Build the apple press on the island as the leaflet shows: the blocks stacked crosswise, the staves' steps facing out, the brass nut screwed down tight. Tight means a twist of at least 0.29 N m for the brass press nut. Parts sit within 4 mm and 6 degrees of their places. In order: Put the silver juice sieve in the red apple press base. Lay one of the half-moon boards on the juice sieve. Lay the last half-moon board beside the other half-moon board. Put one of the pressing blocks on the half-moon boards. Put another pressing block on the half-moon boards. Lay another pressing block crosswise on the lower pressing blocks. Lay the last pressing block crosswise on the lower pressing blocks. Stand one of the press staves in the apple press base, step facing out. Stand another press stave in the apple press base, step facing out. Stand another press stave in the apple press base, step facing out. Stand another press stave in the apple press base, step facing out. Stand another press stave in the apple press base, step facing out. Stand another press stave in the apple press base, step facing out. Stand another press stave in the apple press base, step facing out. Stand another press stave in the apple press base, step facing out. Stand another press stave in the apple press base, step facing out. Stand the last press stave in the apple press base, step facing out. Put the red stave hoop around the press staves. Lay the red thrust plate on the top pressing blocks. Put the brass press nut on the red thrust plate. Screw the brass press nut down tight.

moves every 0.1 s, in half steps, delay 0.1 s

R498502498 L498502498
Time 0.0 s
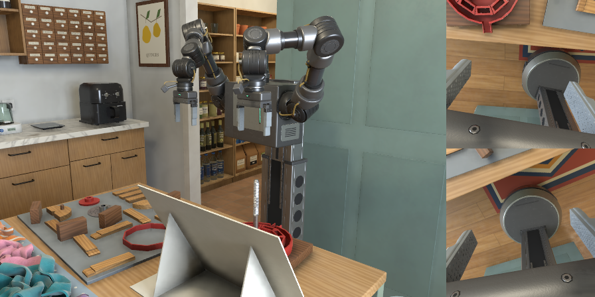C513 R461563635500600500438500578110e465471698 L524557551500600500437500578110e580483572

R498498498 L498496498
R498484498e506474511 L498484498e517478503
R498468498e504456509 L498470498e517462503
R498464498e504450509 L498464498e516456501
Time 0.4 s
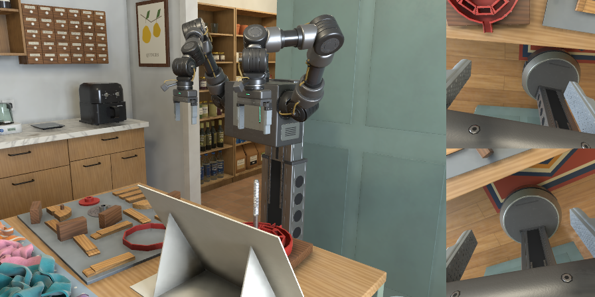C513 R461561635500600500438500578110e466470698 L524554551500600500437500578110e580482573

R498474498e504462509 L498474498e516468501
hold
hold
hold
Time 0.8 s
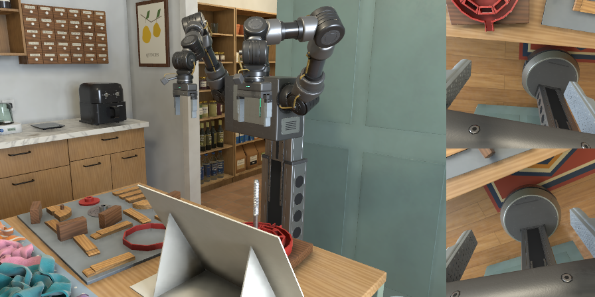C513 R461556635500600500438500578110e465463698 L524550551500600500437500578110e580475572

R498502498
hold
hold
B502500496
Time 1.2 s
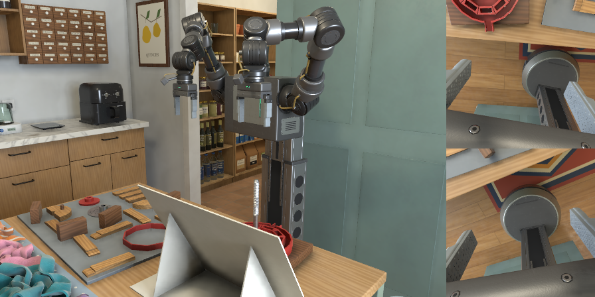C513 R461556635500600500438500578110e465463698 L524550551500600500437500578110e580476572

B506500485
L495502497 B512500471
L489502498 B517499458
R488506500 B522499447
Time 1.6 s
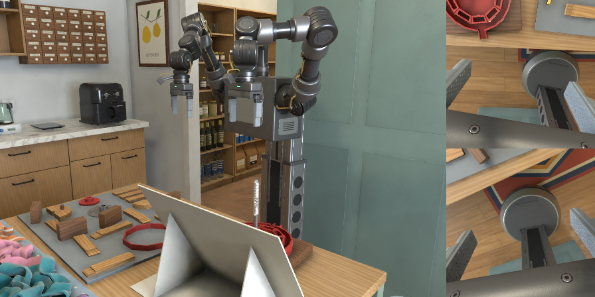C513 R456555638500600500442500582110e463463700 L514550551499600500442500581110e573476570

L488504500 B526499437
B530498428
L494502499 B531498424
B532498424
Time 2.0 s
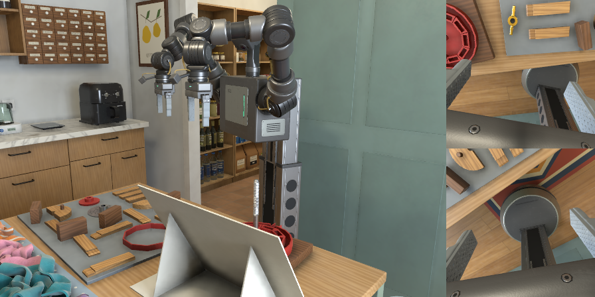C513 R435556652500600500459500591110e455463711 L474550555500600500459500591110e540476562

L494502501 B531498426
B530498427
B528498432
L500500500 B525498439
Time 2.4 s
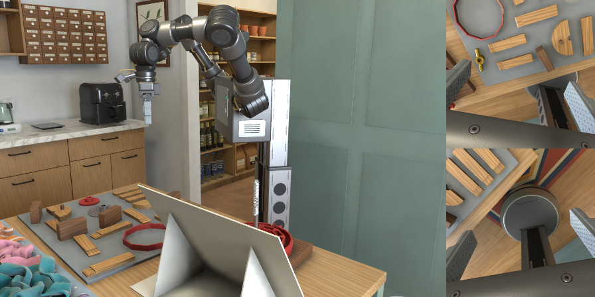C513 R415556672500600500480500598110e448463725 L432550569500600500480500598110e497475562

B521499451
B516499463
L503502495 B510500476
R501500496 L505502495 B504500489
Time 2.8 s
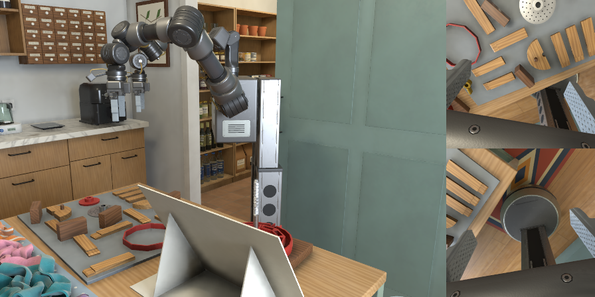C513 R405556686500600499494501600110e445463735 L408550582500600500493500600110e469475567

R503500495 B501500493
B500500486
B500500474
B500500462
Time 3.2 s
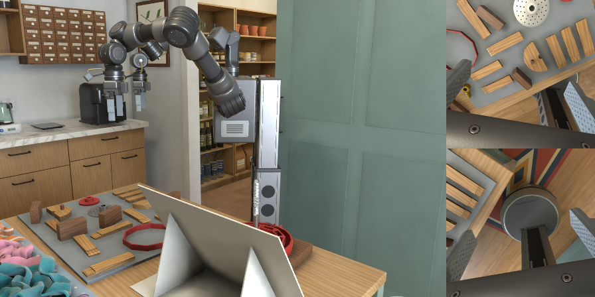C513 R405556689500600500497500600110e445463738 L405550585499600500497500600110e464476568

L491502506 B500500452
R497504505 L495502505 B500500441
B501500433
B500500428
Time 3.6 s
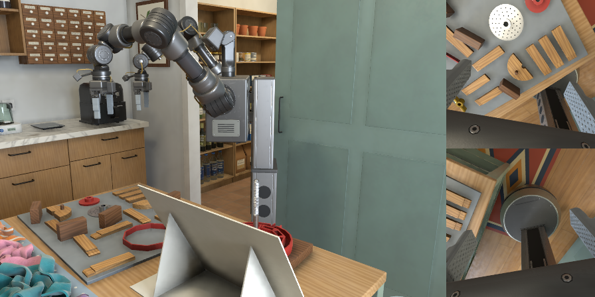C513 R405556710500600500515500599110e457463751 L385551608500600500515500599110e443475579

R511498502 B499500426
B499500422
L496504501 B500500419
B500500419
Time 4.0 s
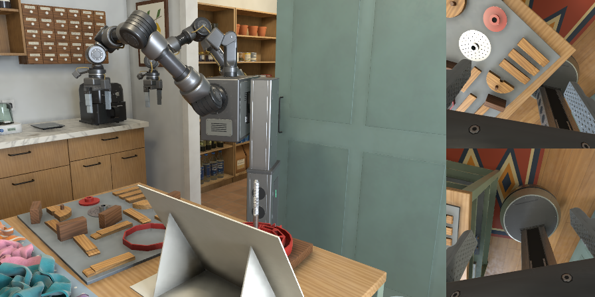C513 R413556734499600499534501594110e468462760 L374549637499600500534501594110e426475593

B500500422
B500500426
B499500431
B499500439
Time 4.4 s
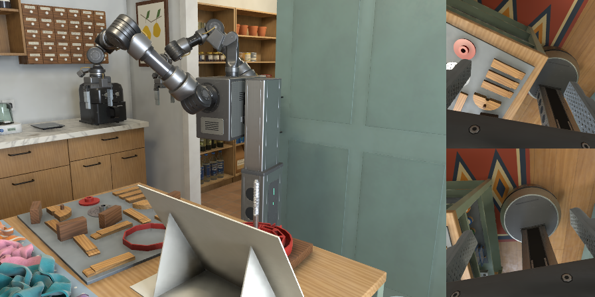C513 R425556754500600500554500584110e484463768 L364550669500600500554500584110e405476616

B500500446
L500500502 B501500456
R495500493 B500500467
L495504487 B500500479
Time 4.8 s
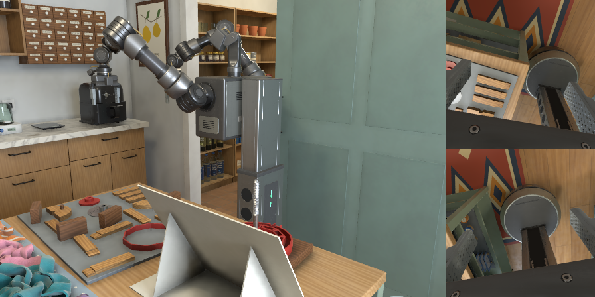C513 R436556770499600499566501575110e497463772 L364549694499600499566501575110e395476635

L496504489 B500500490
R497502496 L497502495
hold
hold
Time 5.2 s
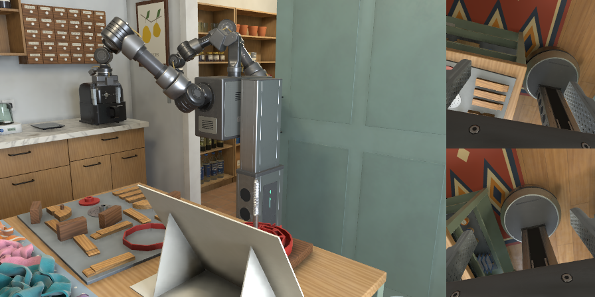C513 R438556771500600500568501573110e500463773 L364550697500600500568500573110e393476639

hold
hold
R498500498
hold
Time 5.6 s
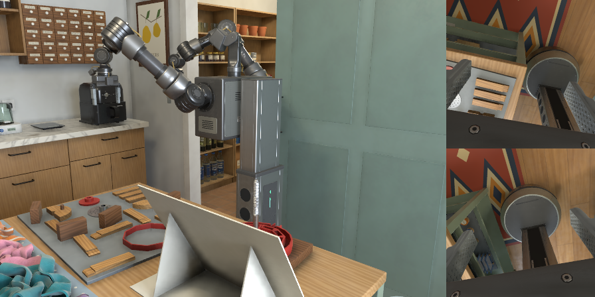C513 R438556770500600500568500573110e500463773 L364550696500600500568500573110e393476639

hold
hold
hold
R497502496 L496506491502502500460
L493508483504502497460e510488500
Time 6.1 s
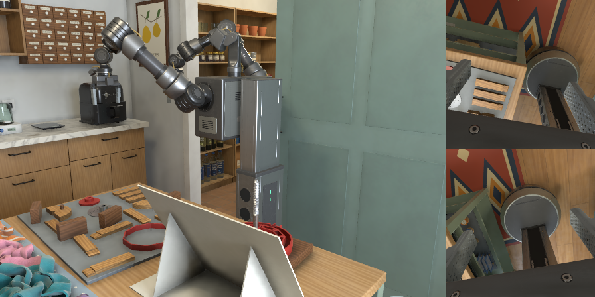C513 R438556771500600500568500573110e500463773 L364550696500600500568500573110e393476639

L488514470505504497460e514490487
L483520456507508495460e509500472
L480528439511512494473
L474534424515514493500
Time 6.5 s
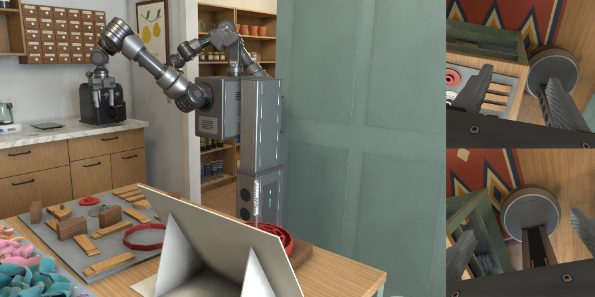C513 R438556771500600500568501573110e500463773 L362553690503600504571496570056e394477634

L472540410519516492500e509528421
L472546402521518492500e513534414
L475548397521518494500e514546409
L481552396522518498500e521548410
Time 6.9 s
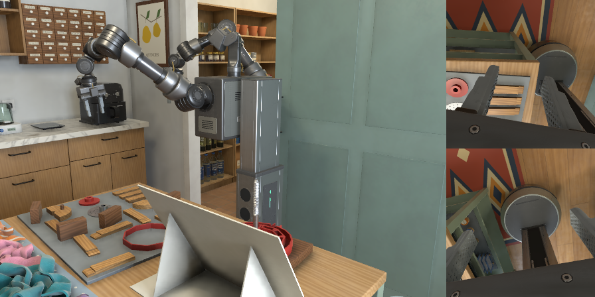C513 R437556770500600500568500573110e500463773 L357560673509598516578483560050e394485617

L485554395522520500500e528544415
L489556394522522500500
L494558397521522502500
L500562398521522504500e540540433
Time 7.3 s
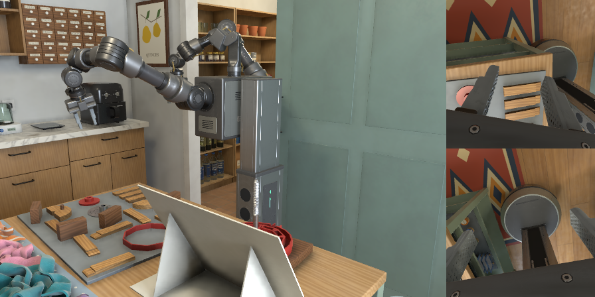C513 R438556770500600500568501573110e500463773 L355570653513594530585474545050e398497599

L507564401522522506500e547526441
L510564400520524506500
L517566403520524506500
L521568402520524508500
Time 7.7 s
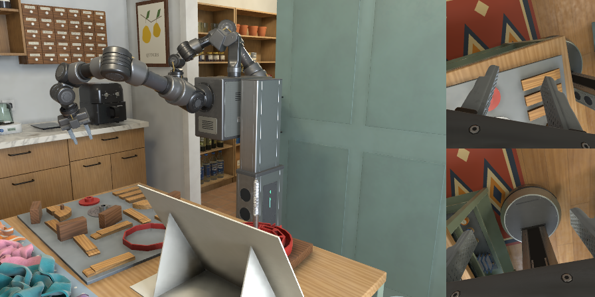C513 R438556770500600500568501573110e500463773 L356582633515590542592472527050e404506587

L526572405520526508500
L530572406520528510500
L535572411520528510500
L540572414519528513500
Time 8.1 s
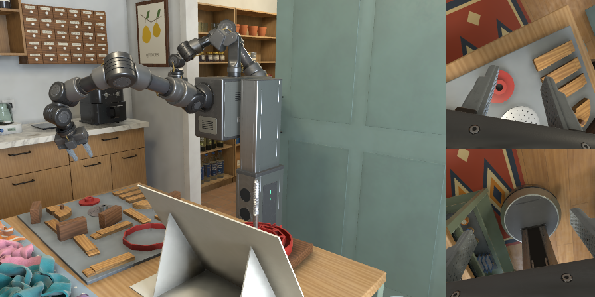C513 R437556770500600500568501573110e500463773 L363596615518584551597476506050e409511581

L545572418519530513500
L549570419519532513500
L552568422519534513500
L553564428519532513500
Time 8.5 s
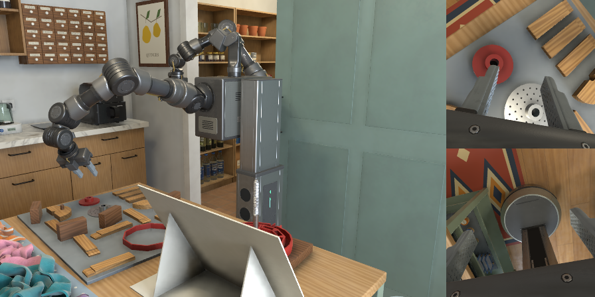C513 R438556770500600500568501573110e500463773 L374611598523577559597487480050e409518579

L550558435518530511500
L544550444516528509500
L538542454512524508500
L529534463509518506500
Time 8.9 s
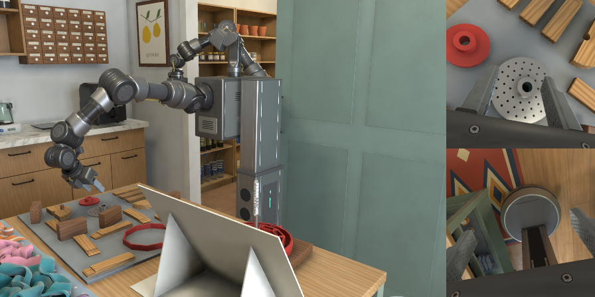C513 R438556770500600500568501573110e500463773 L383620587530572562592497460050e406526579

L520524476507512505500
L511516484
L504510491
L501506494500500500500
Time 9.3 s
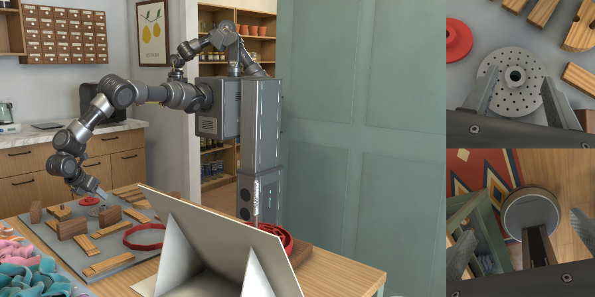C513 R438556770500600500568500573110e500463773 L386623584532571563589500455050e406529578

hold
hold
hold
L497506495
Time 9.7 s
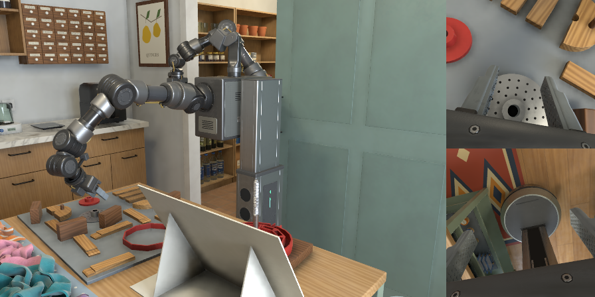C513 R438556770500600500568500573110e500463772 L387623584532571563589500455050e406529578

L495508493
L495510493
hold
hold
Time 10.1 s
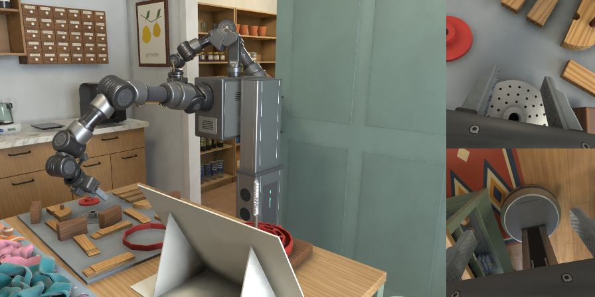C513 R438556770500600500568500573110e500463772 L386623584532571563589500455050e406529579

hold
L496506493500502500500
L496506491500504500500
L493506485500508500500
L490506480500512500500
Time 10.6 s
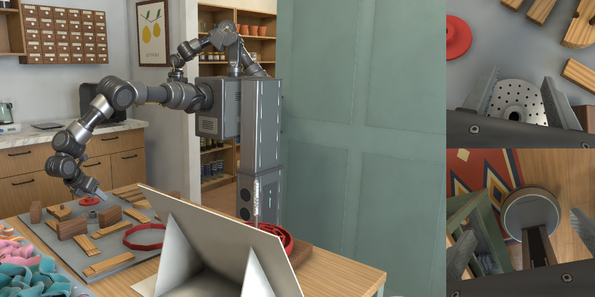C513 R438556770500600500568500573110e500463772 L386623583532571562588500453050e405530579

L487506474498518500500
L486506470498522500500
L483506465500526500500
L478506462500528500500
